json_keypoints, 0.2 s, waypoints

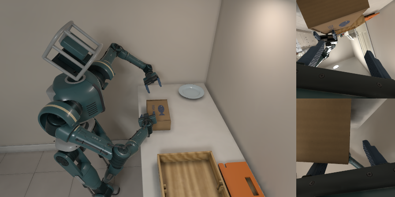R 346 241 906, -21 92 -32, -92 -29 -25, 74. L 341 458 982, 47 -84 -29, 80 26 53, 90. Base. Camera 602 -775 1825, -19 78 -60, 97 24 0
{"right": {"points": [371.1, 130.1, 943.9, 389.4, 254.9, 917.6, 302.8, 227.3, 894.0]}, "left": {"points": [285.7, 558.2, 1016.1, 385.9, 472.3, 1010.8, 297.1, 443.2, 952.2]}, "base": [0.0, 0.0, 0.000]}

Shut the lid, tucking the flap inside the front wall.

{"right": {"points": [372.7, 119.5, 959.6, 392.0, 244.1, 930.6, 302.6, 215.1, 907.8]}, "left": {"points": [286.2, 558.5, 1015.7, 386.5, 472.6, 1010.3, 297.6, 443.4, 951.8]}, "base": [-0.3, 0.2, 0.000]}
